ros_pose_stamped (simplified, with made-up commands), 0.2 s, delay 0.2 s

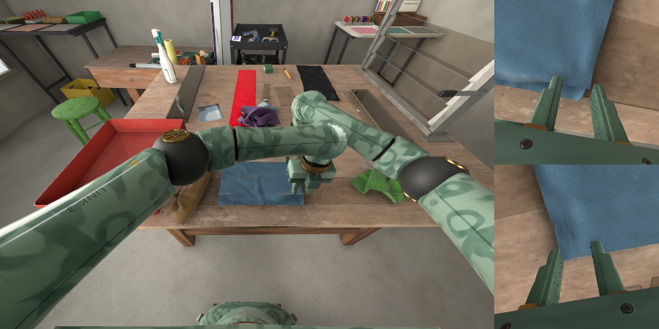R 583 -160 43, -1 0 -100, 0 100 0, 31. L 457 -166 45, 0 0 -100, 0 -100 0, 31. Base. Head 0 50. Camera 184 0 493, 64 0 -77, 0 -100 0
right_pose: {position: {x: 0.5828, y: -0.1602, z: 0.0429}, orientation: {x: 0.001, y: -1.000, z: 0.002, w: 0.003}}
right_gripper: {position: 0.0310}
left_pose: {position: {x: 0.4573, y: -0.1657, z: 0.0451}, orientation: {x: 1.000, y: 0.001, z: 0.002, w: 0.002}}
left_gripper: {position: 0.0311}
base: {forward: 0.0000, left: 0.0000, turn_left: 0.000}
head: {pan: 0.002, tilt: 0.873}

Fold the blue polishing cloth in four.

right_pose: {position: {x: 0.5864, y: -0.1634, z: 0.0264}, orientation: {x: 0.002, y: -1.000, z: -0.003, w: 0.000}}
left_pose: {position: {x: 0.4597, y: -0.1617, z: 0.0295}, orientation: {x: 1.000, y: 0.001, z: 0.001, w: 0.002}}
